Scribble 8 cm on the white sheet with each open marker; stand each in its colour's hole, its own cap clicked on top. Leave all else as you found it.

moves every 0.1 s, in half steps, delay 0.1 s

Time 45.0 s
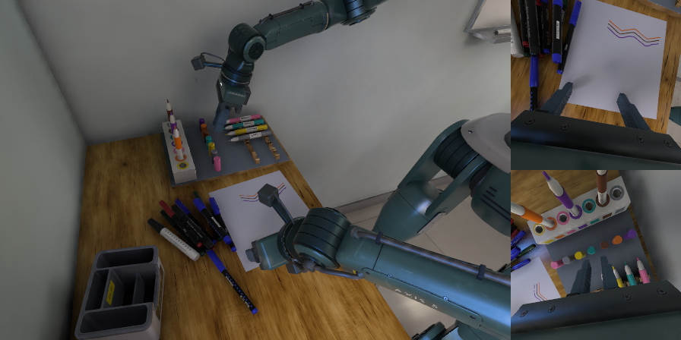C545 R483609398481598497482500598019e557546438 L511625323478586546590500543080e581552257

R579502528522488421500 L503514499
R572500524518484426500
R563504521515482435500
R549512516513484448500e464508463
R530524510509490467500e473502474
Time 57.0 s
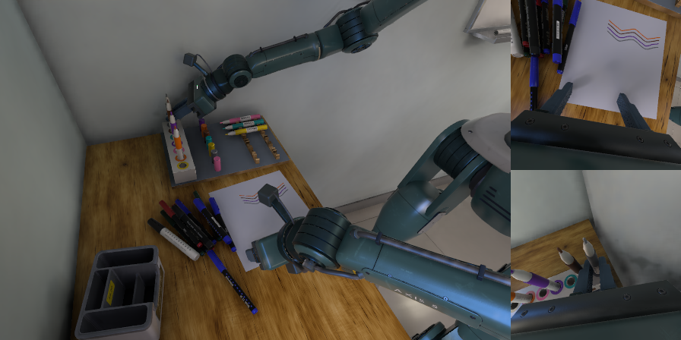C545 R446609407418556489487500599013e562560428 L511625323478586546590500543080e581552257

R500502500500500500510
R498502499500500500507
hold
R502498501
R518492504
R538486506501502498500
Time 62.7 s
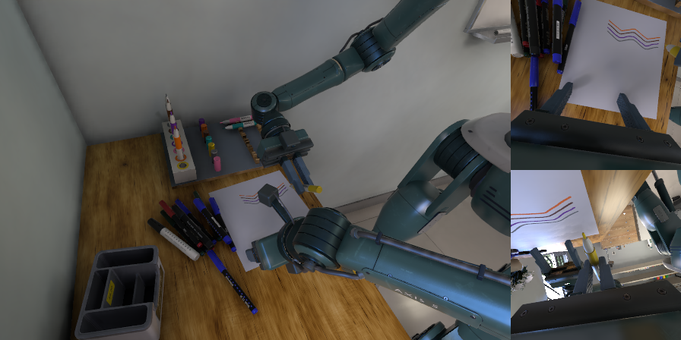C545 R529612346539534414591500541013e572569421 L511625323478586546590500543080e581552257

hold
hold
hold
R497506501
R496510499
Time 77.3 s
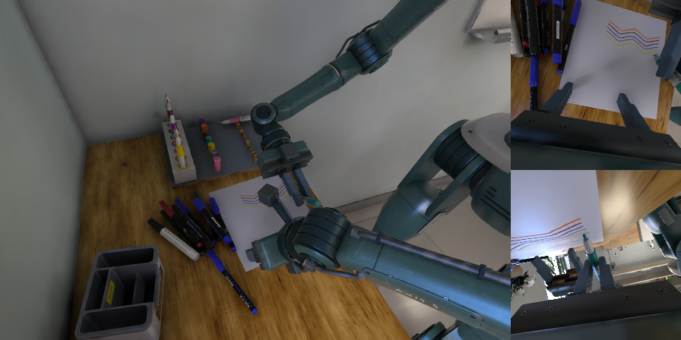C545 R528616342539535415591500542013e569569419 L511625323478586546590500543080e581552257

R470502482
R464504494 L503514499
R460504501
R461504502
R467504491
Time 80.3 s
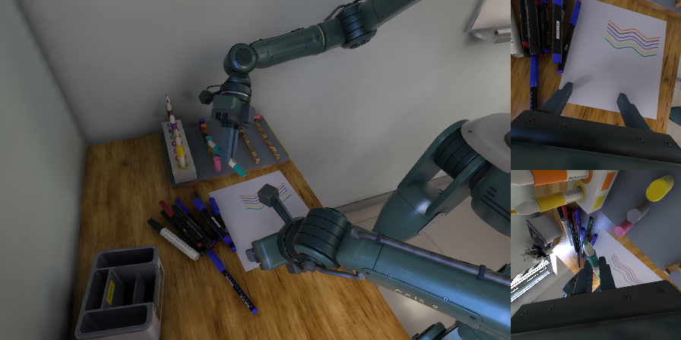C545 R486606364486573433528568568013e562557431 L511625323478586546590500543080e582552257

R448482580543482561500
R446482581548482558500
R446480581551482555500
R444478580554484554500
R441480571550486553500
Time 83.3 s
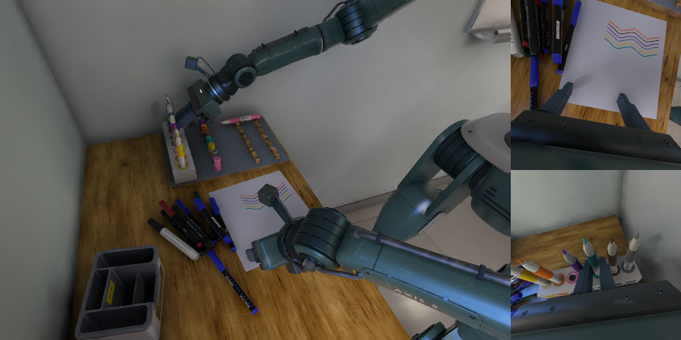C545 R450607393422557473467500594013e561556432 L511625323478586546590500543080e581552257

R501514498
R501514498
hold
hold
R500502500500500500510
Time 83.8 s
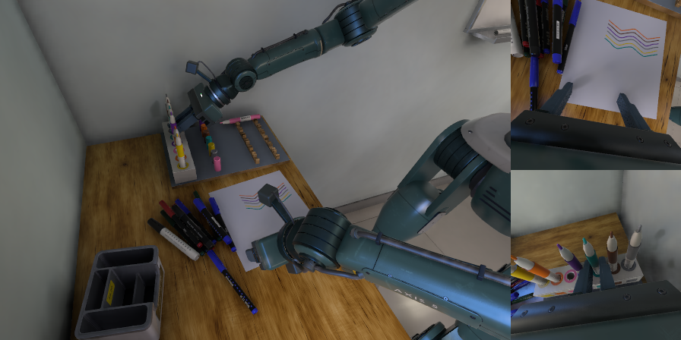C545 R450609393422556473467500594013e561557431 L511625323478586546590500543080e582552257

R500502500500500500506
R497498501
R499498502
R515492507
R535486516501502498500
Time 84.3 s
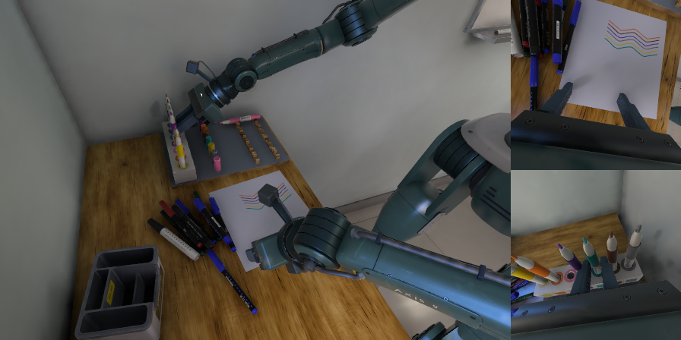C545 R451609393422556473467500594019e561557431 L511625323478586546590500543080e582552257

R552486528505506485500
R559492537510512470500
R559500545518520451500
R559510549523524438500
R560512554528524429500
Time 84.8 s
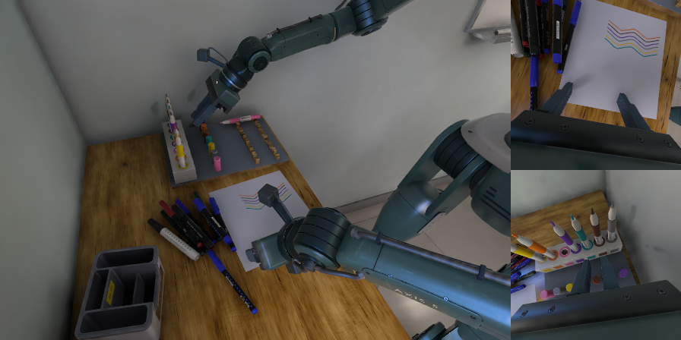C545 R467607403442580489479498598019e567551439 L511625323478586546590500543080e582552257

R566510556532522424500
R568506554532514424500
R570504555532506424500
R568502554530498423500
R566498549528492427500
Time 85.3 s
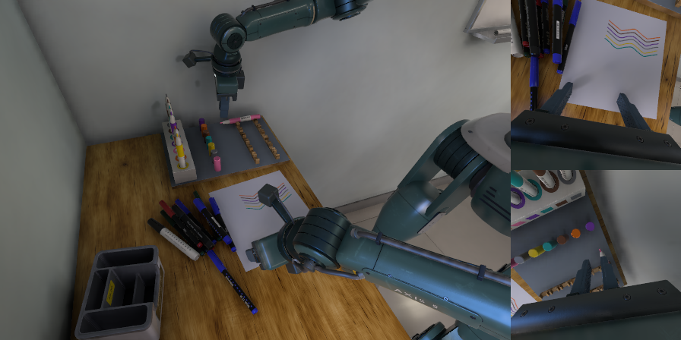C545 R483609416497599516483484597019e554544438 L511625323478586546590500543080e582552257

R556504542523490436500
R544512534519492449500
R527524522513494466500
R510530508505496485500
R502522501
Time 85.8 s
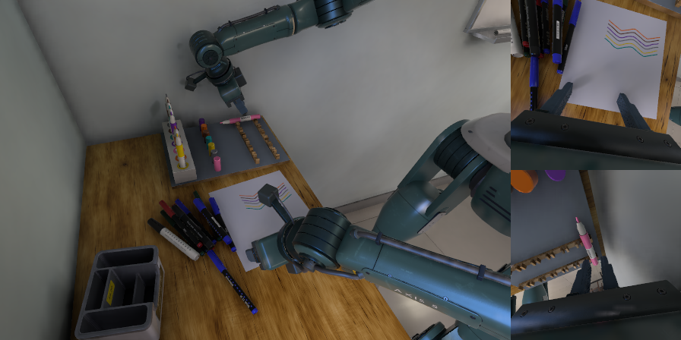C545 R495612424538587532469479593019e544546429 L511625323478586546590500543080e582552257

hold
hold
hold
R499512502
R499524502
R499530502
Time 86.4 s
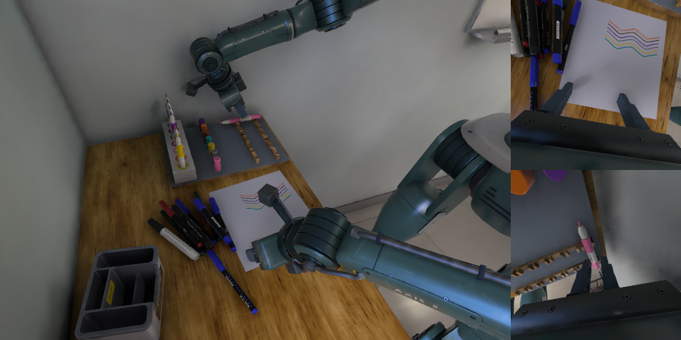C545 R495616424538587532468480593019e543548427 L511625323478586546590500543080e582552257

R498526499
R498522499
R499520502
hold
R498506499
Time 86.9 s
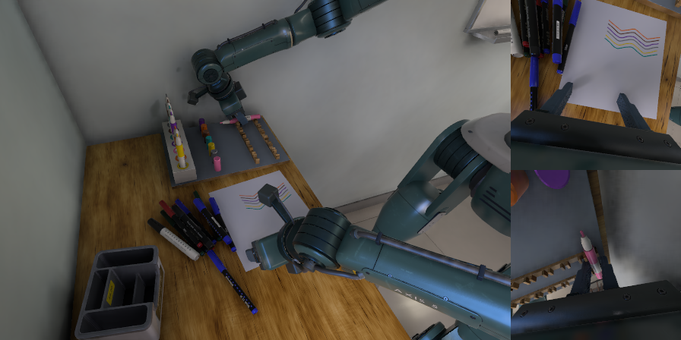C545 R495621425538587532468480593019e543550424 L511625323478586546590500543080e582552257

R498502499
hold
R498502499500500500482
hold
hold
hold
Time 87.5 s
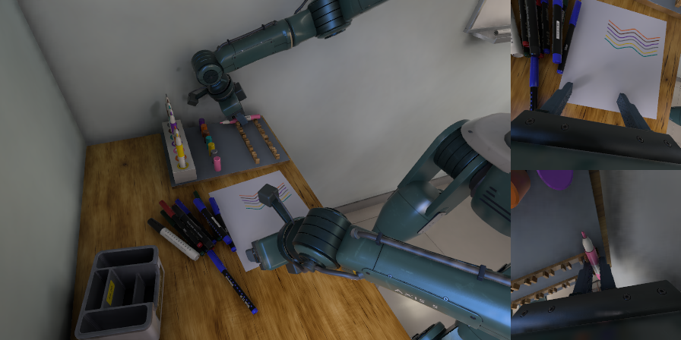C545 R495621424538587532468480593013e543550424 L511625323478586546590500543080e582552257

R499498502
R499482502
R501464498500502500500
R508450484494508498500
R518448464487518496500
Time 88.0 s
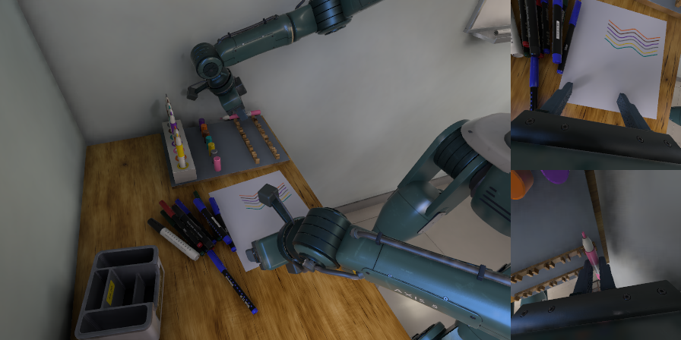C545 R495616424538587532469480593013e543549426 L511625323478586546590500543080e581552257

R537462428477536492500e508482522
R553482398468550489500e511480525
R561492379463558485500e516482527
R561492375461562485500
R559490372463564479500
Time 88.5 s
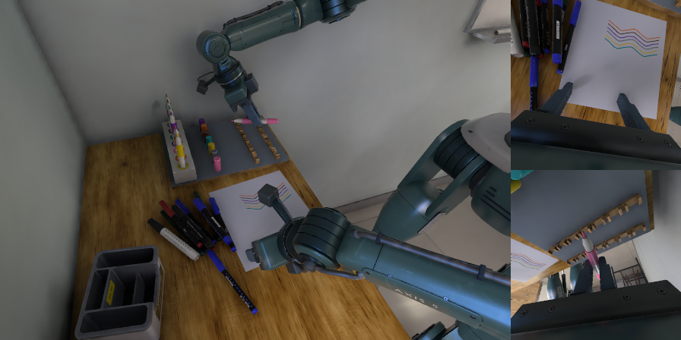C545 R508608398550586488511508599013e548545433 L511625323478586546590500543080e582552257

R558490372465562473500
R556490371469562466500
R553488374473562461500
R550488375477562456500
R546488380480560453500
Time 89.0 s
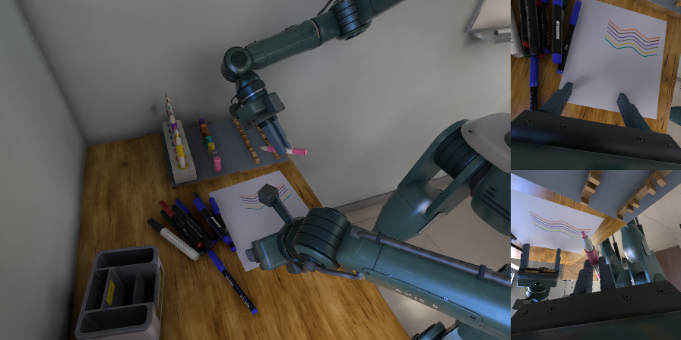C545 R521605368552564443560520578013e557553432 L511625323478586546590500543080e582552257

R541492389480554453500
R535500402482548458500
R524524428487536470500
R515544456492522480500
R506548481497510491500
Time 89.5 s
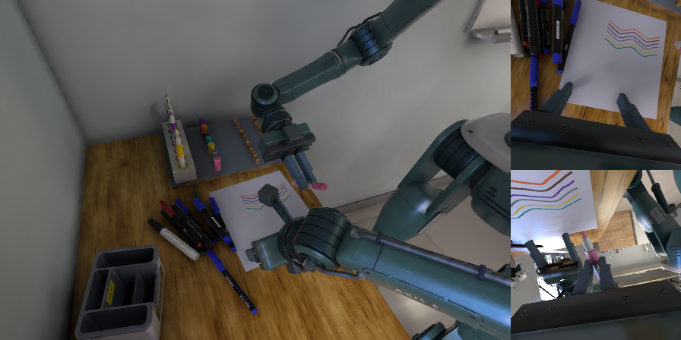C545 R530607344541537416590502544013e571565425 L511625323478586546590500543080e582552257

R503540492
R501524498 L503516499
hold
L503514499
hold
R499502502
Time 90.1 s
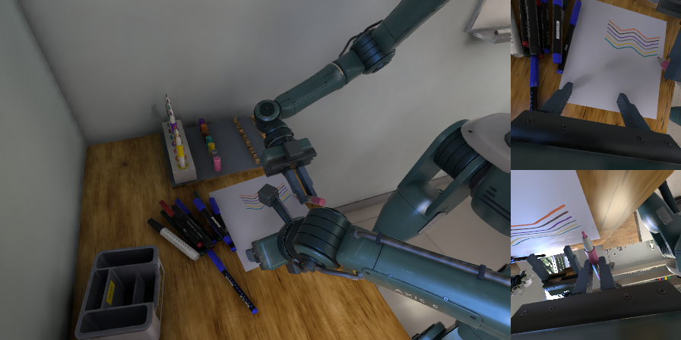C545 R531614343539535415591500542013e572569421 L511625323478586546590500543080e582552257

R499506502
R498510499
R490508486
R481506475
R477506467
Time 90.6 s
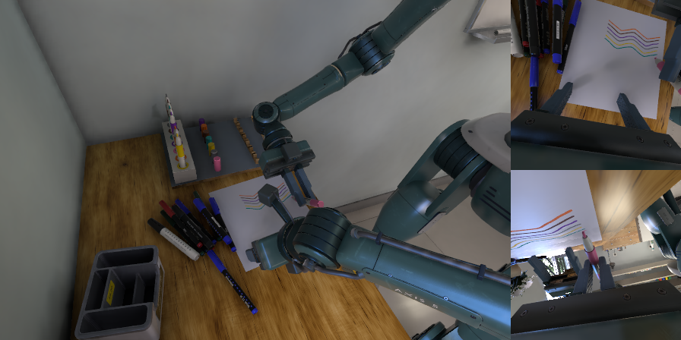C545 R529615341539535415591500542013e571569420 L511625323478586546590500543080e581552257

R477504469
R470502482
R464502494
R461504502
R461504502
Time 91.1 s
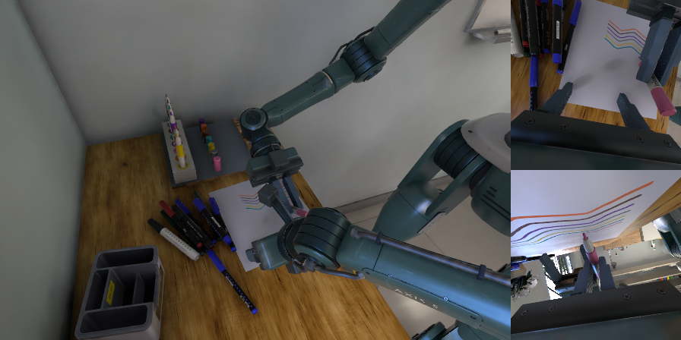C545 R521615336539535415591500542013e563571413 L511625323478586546590500543080e582552257

R465504491
R470504477
R477504469
R477502469
R470502482
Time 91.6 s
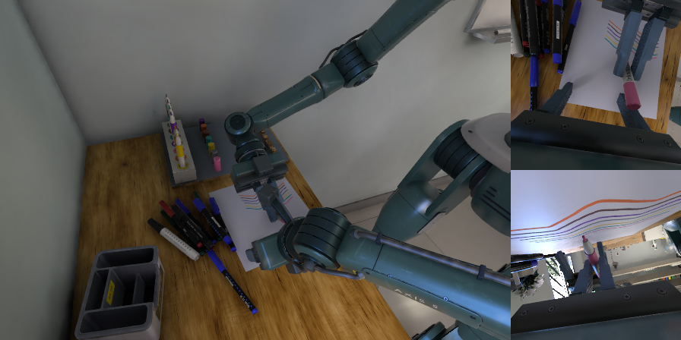C545 R514616331539535415591500542013e557571406 L511625323478586546590500543080e582552257

R464502494
R461502502
R465502505
R478502503
R489502501
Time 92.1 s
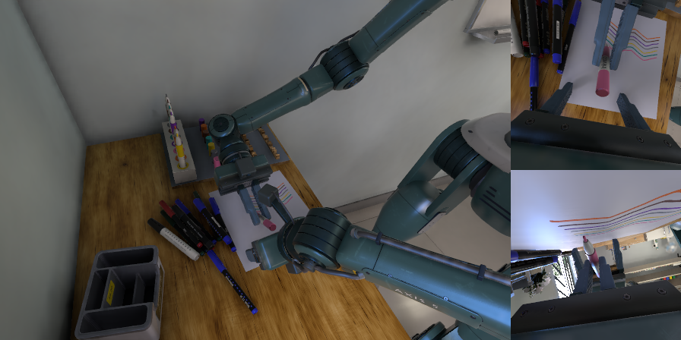C545 R506616331539535415591500541012e551569401 L511625323478586546590500543080e582552257

hold
hold
R497482501499500502500 L503496499
R496464505500500506500 L503476497
R490460518503496522500 L509450491
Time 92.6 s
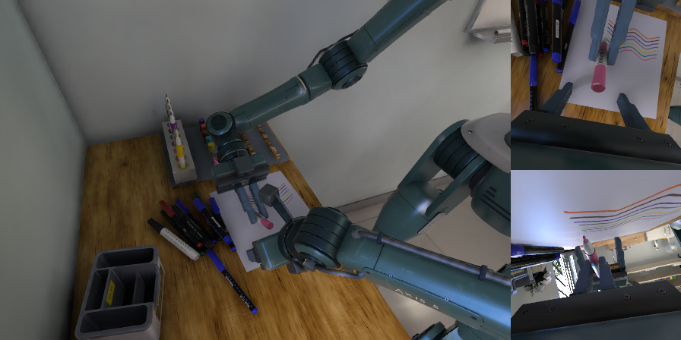C545 R505614331538535415591501541012e550569401 L512624322479587545590500543080e582552257

R484470530506494540500 L524436479
R476482540506492557500 L540442461e521474425
R469492549509490568500 L553452450e534476417
R465496554511488575500 L559458444e542478419
R465494556511486575500 L561460444e547480423
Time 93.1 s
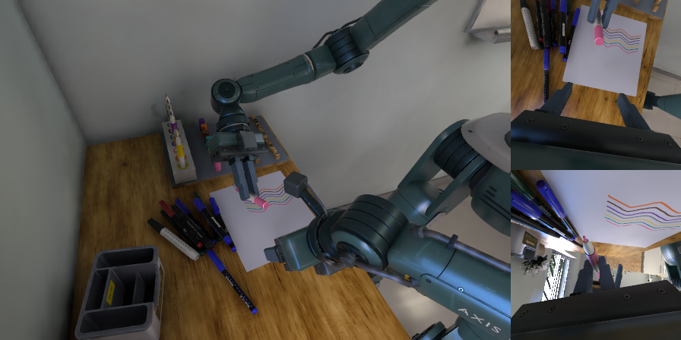C545 R499608341523555420579537549012e554566413 L521610314478587545590501543080e586546241

R465492556513486576500 L559458444e549478428
R462492557515486575500 L561460444e552476433
R461490559520484574500 L558462448
R459488560525482571500 L551468454
R456486561530482569500 L537476464
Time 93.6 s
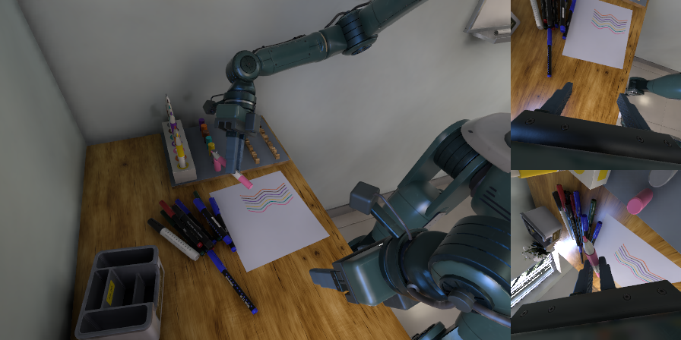C545 R489606357486572432527569567012e563559430 L537599298478587545590501543080e601539220

R456484563535482566500 L525482475
R455482565540482562500 L513490487
R453480566546482559500
R451478564551484555500
R449476563554486554500
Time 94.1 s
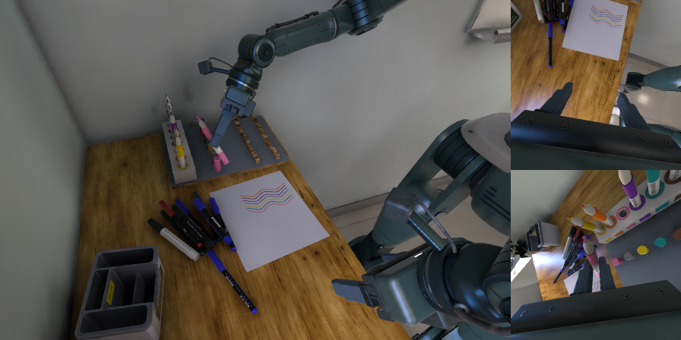C545 R478601372456577453485545588012e565552437 L541597295478587545590501543080e605538217

R446480556550488553500
R441486544540490551500
R435498518523494544500
R434510495508498534500
R444514484499500523500
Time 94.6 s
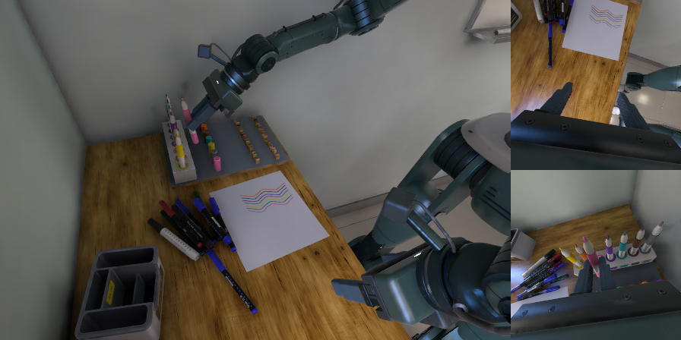C545 R461598382426562473467501594012e565555435 L541597295478587545590501543080e605538217

R461512485495500515500
R480506489
hold
R500502500
hold
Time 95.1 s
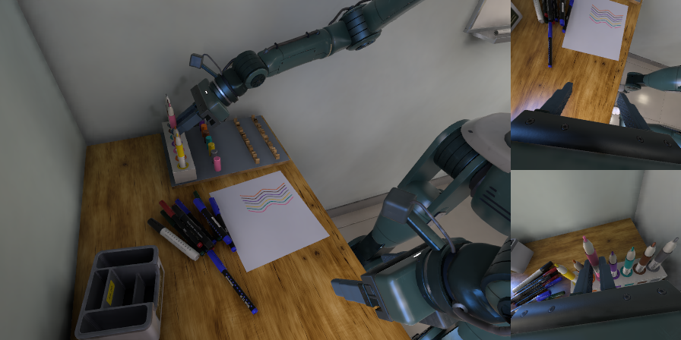C545 R455600380422556472467500594012e564559431 L541597295478587545590501543080e605538217

hold
R502504501
R502508501500502500500
R502512501
R501512503
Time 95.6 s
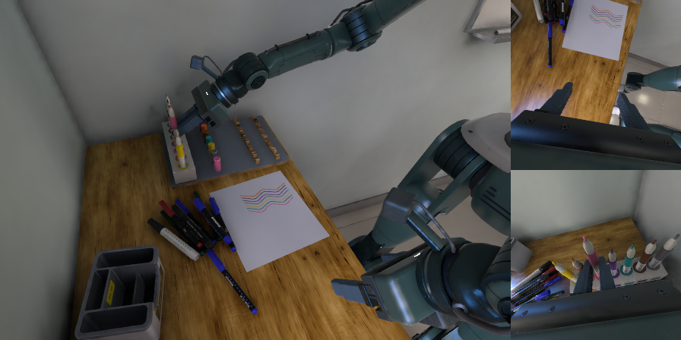C545 R456602380422556473468501595012e565560430 L541597295478587545590500543080e605538217

R501512503
R500514500
R501514498
R503514499
R503512499
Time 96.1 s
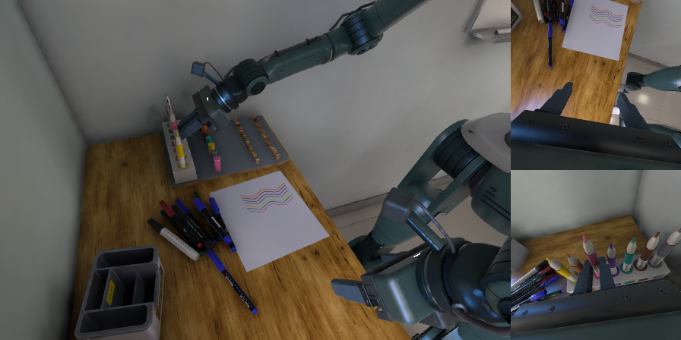C545 R456604381421556473468500595012e565561429 L541597295478587545590500543080e605538217

R503514499
R503514499
R503512499
R503512499
R503514499
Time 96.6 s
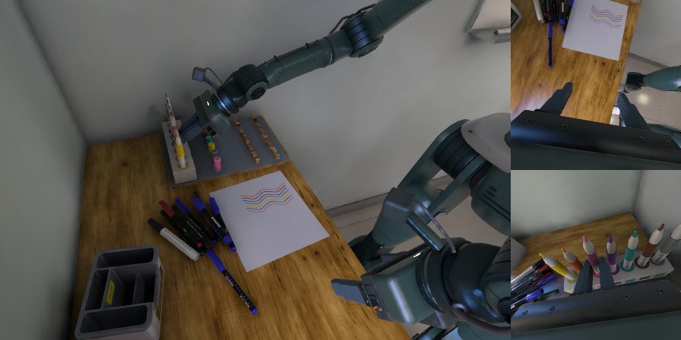C545 R456607381421555473468500595012e565562427 L541597295478587545590500543080e605538217

R503514499
R503512499
R503508499
hold
hold
R500502500500500500510
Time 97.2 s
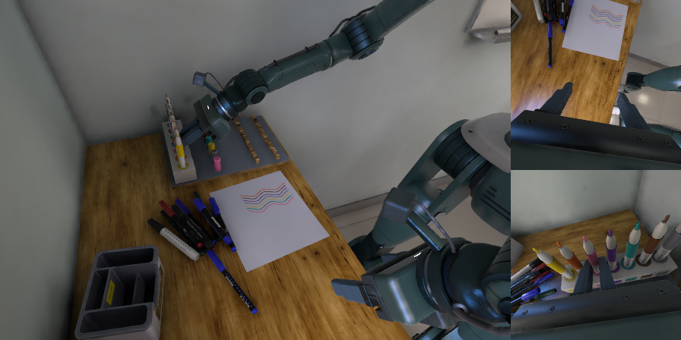C545 R456610381421555473468500595012e565563427 L541597295478587545590501543080e605538217

R500502500500500500507
hold
R502498501
R515492507
R530486512501500498500
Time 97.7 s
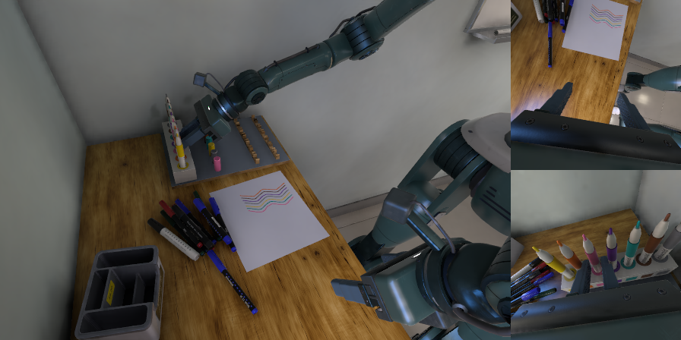C545 R456610381421555473468500595019e565563426 L541597295478587545590500543080e605538217

R545480517499502489500
R551480519497506476500
R547488518497516459500
R537494515496528448500e470474515
R528496511496544450500e467496491
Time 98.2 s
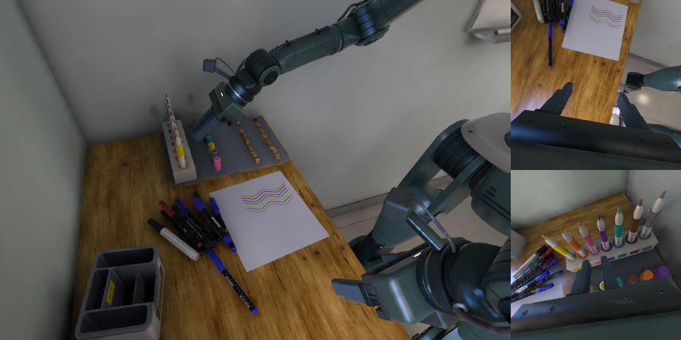C545 R468606385433571478476508597019e570557434 L541597295478587545590501543080e605538217

R523496512496556456500
R520498511496564463500
R517496512496568469500
R516498509499568472500
R516498509500570475500
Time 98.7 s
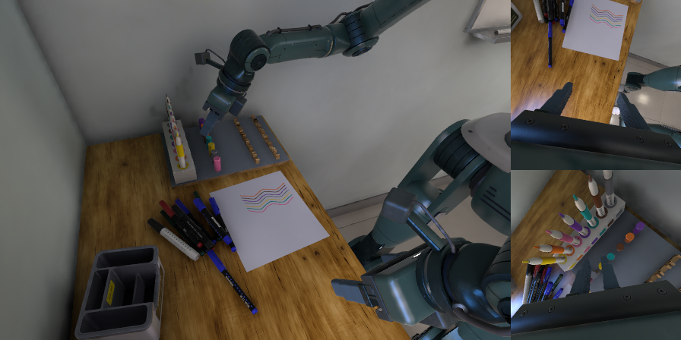C545 R474605388459591506538511592019e561562424 L541597295478587545590501543080e605538217

R516498508499566477500
R515500507499560478500
R506512502500548481500
R494528498501536485500
R489534494501520492500
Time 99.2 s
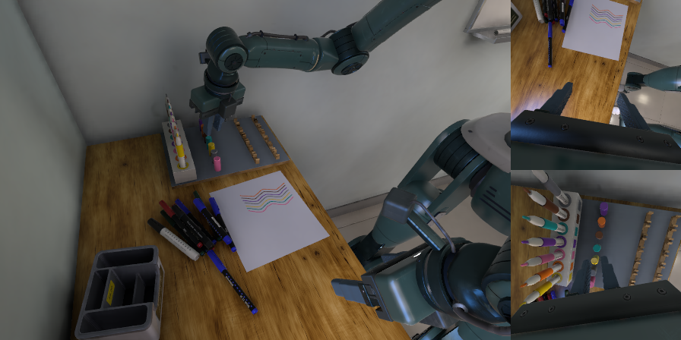C545 R476607389483597520578501563019e552566411 L541597295478587545590501543080e605538217

R489528494
R492516497
hold
hold
R500500500
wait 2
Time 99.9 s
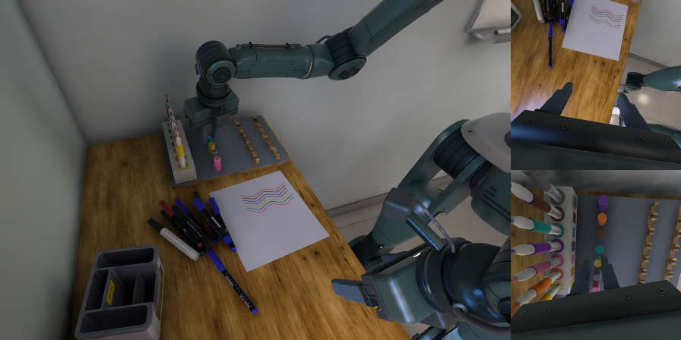C545 R475611389485597520580500560019e551567408 L541597295478587545590500543080e605538217

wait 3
R503512499500500500512
R504526499
R504532499e508502503
R504530501
R502526501
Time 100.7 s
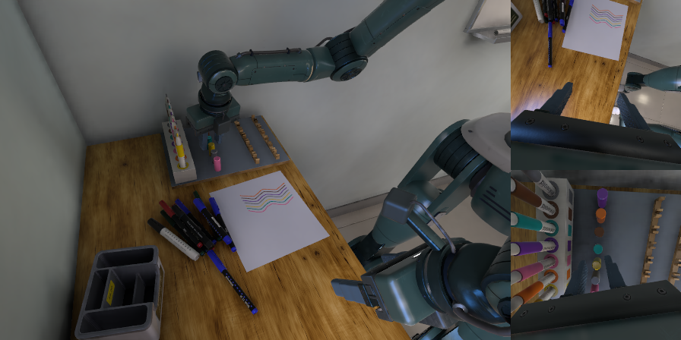C545 R475617389485597520580500560031e552567408 L541597295478587545590501543080e605538217

R502524501
R500512500
R500504500
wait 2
R500500500500500500469
hold
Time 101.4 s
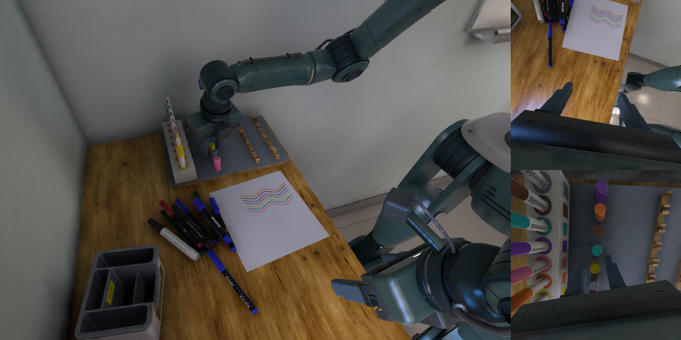C545 R475620388485597520580500560031e553568407 L541597295478587545590500543080e605538217

hold
hold
hold
R500496500
R500480500
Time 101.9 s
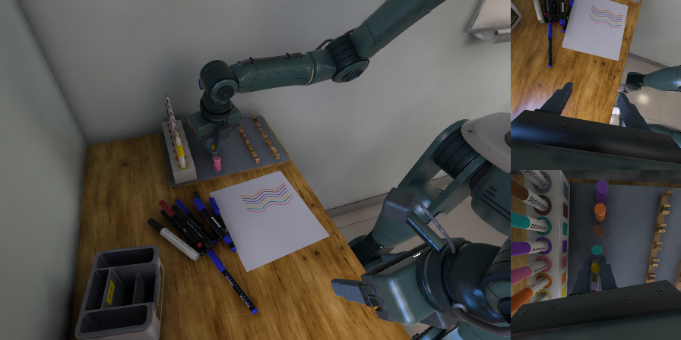C545 R476620388485597520580500560015e553568407 L541597295478587545590500543080e605538217

R500458500
R499434497
R499416489
R499404466
R496398444
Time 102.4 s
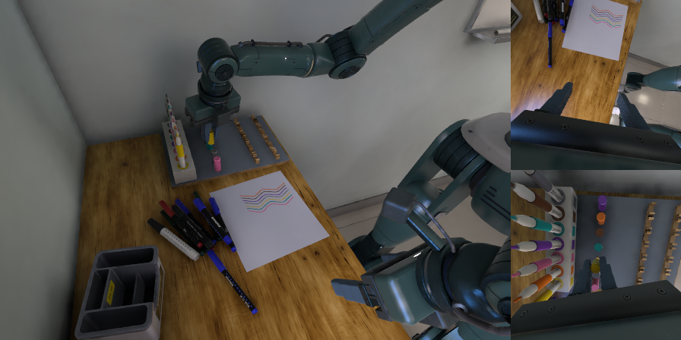C545 R476605387485597520580500560015e549566408 L541597295478587545590500543080e605538217

R485402430
R472416432500502500500
R453448444e441470451
R439484461500500500500
R442502477 L500500500
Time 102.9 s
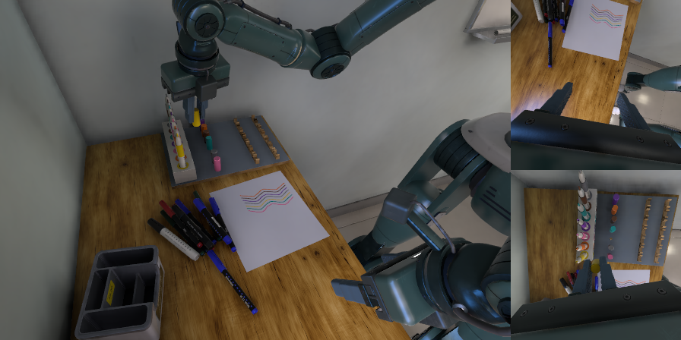C545 R468585371485597521580500559015e535559395 L541597295478587545590500543080e605538217

R458504486
R479504493
hold
hold
hold
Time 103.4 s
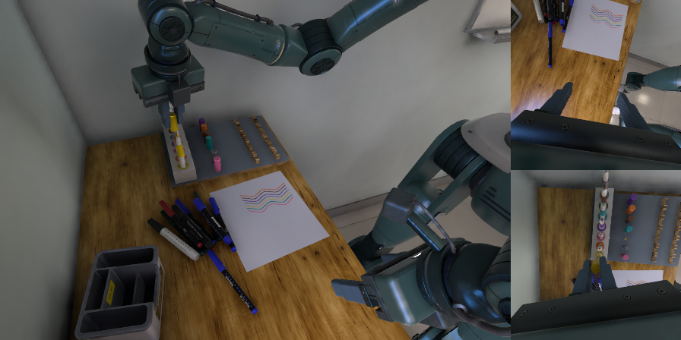C545 R461586368485597520580500560015e532557392 L541597295478587545590501543080e605538217

R504510499
R509518499500498500500
R506524500
R502524501
R500526500
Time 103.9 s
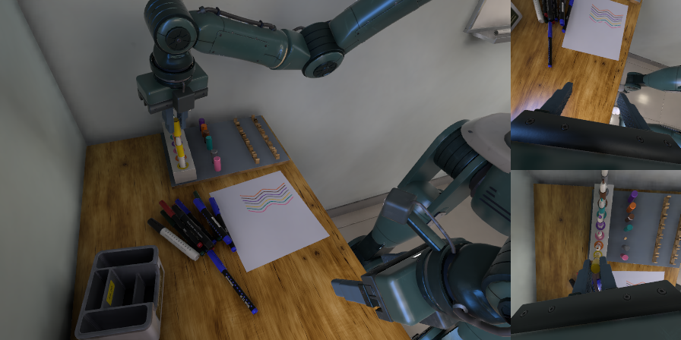C545 R462590368485597520580500560015e533558392 L541597295478587545590500543080e605538217

R501528498
R500526500
R500524500
R500520500
R503522499
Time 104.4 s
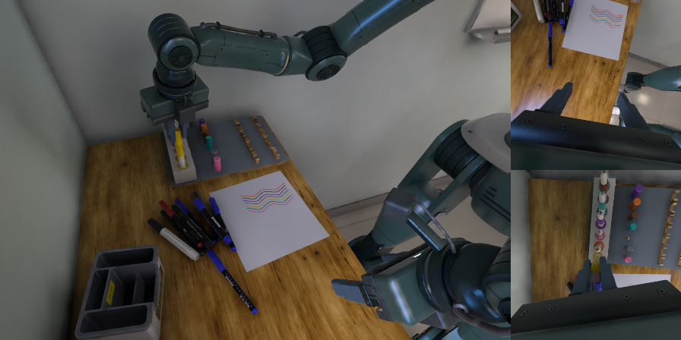C545 R462595368484597520580501560015e535560392 L541596295478587545590501543080e605538217

hold
hold
R502510501
R502502501
R502500501
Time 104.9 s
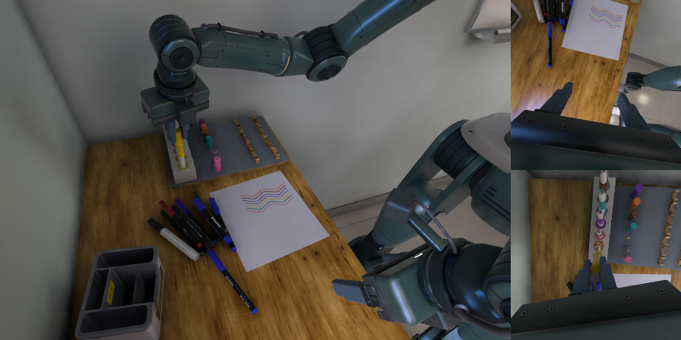C545 R462595368484597520580500560015e535560392 L541597295478587545590500543080e605538217

hold
hold
R500500500
R500500500500500500517
hold
hold
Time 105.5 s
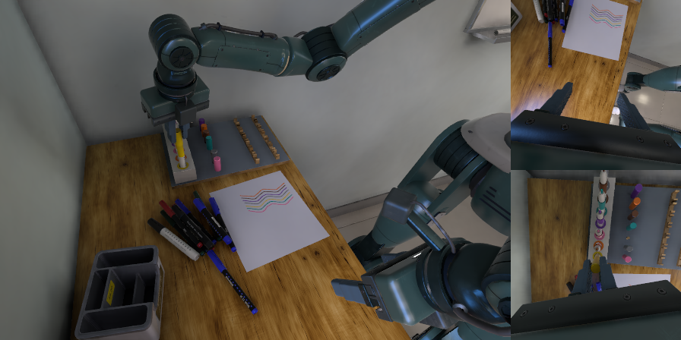C545 R462595368484597520580500560015e535560392 L541597295478587545590500543080e605538217

hold
R500496500
R500482500
R504464501
R521458507
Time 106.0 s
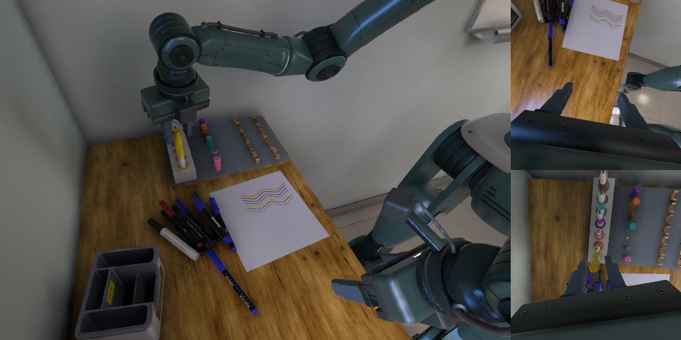C545 R462593368484597520580500560032e534559392 L541597295478587545590500543080e605538217

R543464516
R571488528
R586518533e561532556
R567558527e561530546
R535586516
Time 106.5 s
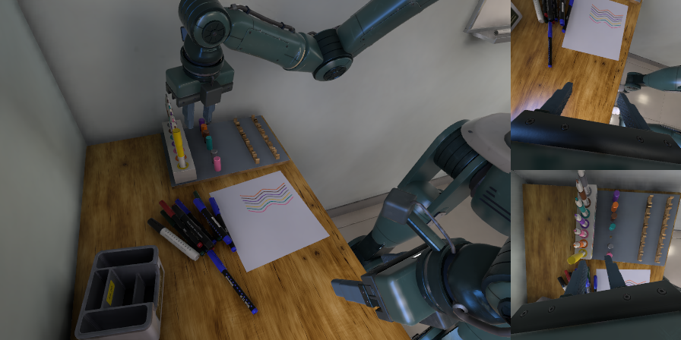C545 R475589373483597520579501561032e542564401 L541597295478587545590500543080e605538217

R511594506
R501578503
R500558500
R502540501
R500520500
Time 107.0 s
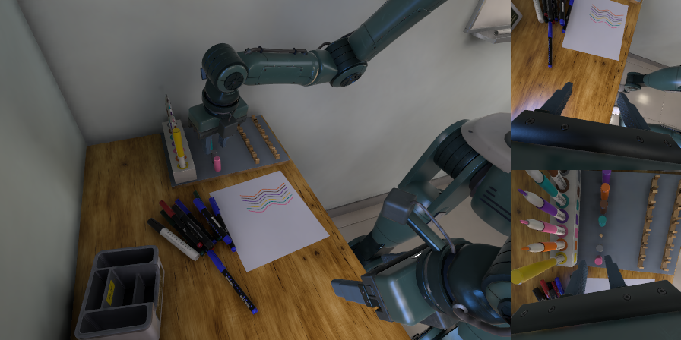C545 R480609375484597521580500560032e551569403 L541597295478587545590500543080e605538217

hold
hold
hold
R502512501
R504526501
R504534501
